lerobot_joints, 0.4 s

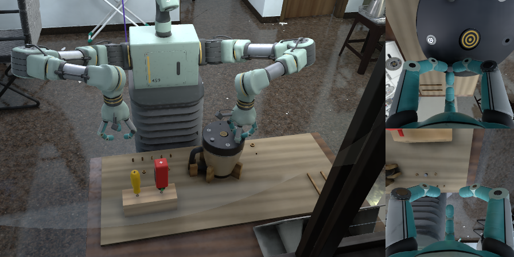R joints 120 45 -104 121 -101 103 -20, 399 -198 249, 0 0 -100, -49 -87 0, 40, tips 0 -28 133, 24 14 133, -24 14 133. L joints 116 51 -109 120 -106 100 -114, 419 240 206, 0 0 -100, -86 -52 0, 12, tips 0 14 131, 12 -7 132, -12 -7 132. Torso joints 302. Base. Camera 1312 -103 1046, -75 14 -65, 16 99 3
{"right_j1.pos": 119.5, "right_j2.pos": 45.1, "right_j3.pos": -104.4, "right_j4.pos": 121.4, "right_j5.pos": -101.5, "right_j6.pos": 103.3, "right_j7.pos": -19.8, "right_grip.pos": 28, "right_thumb_x.pos": 0.0, "right_thumb_y.pos": -28.3, "right_thumb_z.pos": 133.0, "right_index_x.pos": 23.9, "right_index_y.pos": 14.4, "right_index_z.pos": 133.0, "right_middle_x.pos": -23.8, "right_middle_y.pos": 13.8, "right_middle_z.pos": 132.5, "left_j1.pos": 116.0, "left_j2.pos": 50.6, "left_j3.pos": -109.3, "left_j4.pos": 119.6, "left_j5.pos": -106.0, "left_j6.pos": 99.7, "left_j7.pos": -114.2, "left_grip.pos": 9, "left_thumb_x.pos": 0.0, "left_thumb_y.pos": 14.3, "left_thumb_z.pos": 131.3, "left_index_x.pos": 12.0, "left_index_y.pos": -6.8, "left_index_z.pos": 132.3, "left_middle_x.pos": -12.3, "left_middle_y.pos": -6.7, "left_middle_z.pos": 132.4, "t1.pos": 302.5, "forward.pos": 0.0, "left.pos": 0.0, "turn_left.pos": 0.0}

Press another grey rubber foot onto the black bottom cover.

{"right_j1.pos": 106.7, "right_j2.pos": 36.3, "right_j3.pos": -104.3, "right_j4.pos": 127.3, "right_j5.pos": -110.3, "right_j6.pos": 94.0, "right_j7.pos": -0.1, "right_grip.pos": 30, "right_thumb_x.pos": 0.0, "right_thumb_y.pos": -28.8, "right_thumb_z.pos": 133.2, "right_index_x.pos": 24.7, "right_index_y.pos": 15.0, "right_index_z.pos": 133.0, "right_middle_x.pos": -24.7, "right_middle_y.pos": 14.5, "right_middle_z.pos": 132.3, "left_j1.pos": 121.6, "left_j2.pos": 52.8, "left_j3.pos": -110.4, "left_j4.pos": 115.1, "left_j5.pos": -104.1, "left_j6.pos": 105.2, "left_j7.pos": -123.7, "left_grip.pos": 14, "left_thumb_x.pos": 0.0, "left_thumb_y.pos": 18.1, "left_thumb_z.pos": 132.4, "left_index_x.pos": 15.8, "left_index_y.pos": -9.4, "left_index_z.pos": 132.3, "left_middle_x.pos": -16.1, "left_middle_y.pos": -9.2, "left_middle_z.pos": 132.3, "t1.pos": 302.5, "forward.pos": 0.0, "left.pos": 0.0, "turn_left.pos": 0.0}
